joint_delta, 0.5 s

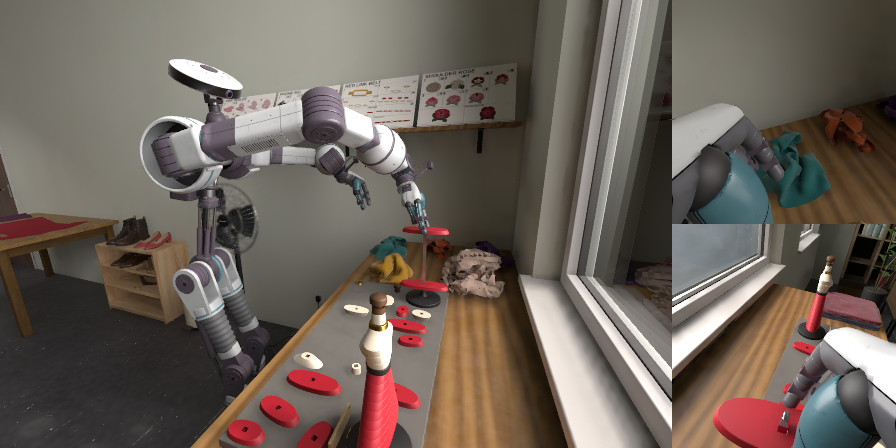R joints 113 8 -120 76 -97 100 -4, 790 -53 1096, 37 -11 -92, -26 -97 1, 29, tips 22 25 153, 21 94 154, 9 56 78. L joints 91 55 -87 133 47 -115 153, 572 244 1123, 38 -9 -92, -24 -97 0, 43, tips 22 -14 153, 22 -101 155, 9 -54 93. Torso joints 555. Base. Camera 639 -1113 1378, -14 96 -25, 99 14 -4

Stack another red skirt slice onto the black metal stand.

R432484476470464458526485t501518496i502483497m500500500 L500500500500500500500499t500500500i500500500m500500500 B500500500
